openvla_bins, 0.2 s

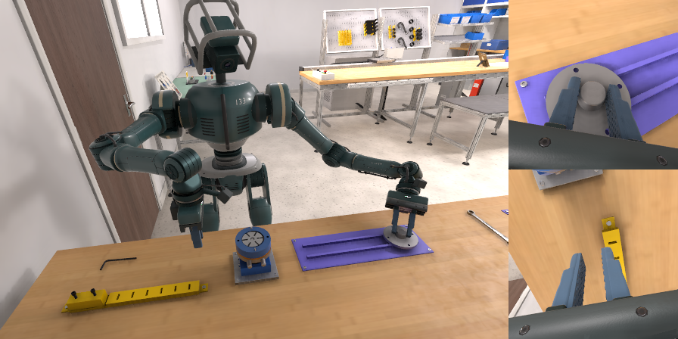R -140 173 639, 5 88 48, 14 47 -87, 20. L 454 190 786, -35 86 -36, -89 -19 42, 29. Base. Camera 604, -4 -87 -48

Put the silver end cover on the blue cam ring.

91 139 123 128 128 128 46 128 128 128 129 128 129 1 128 128 128
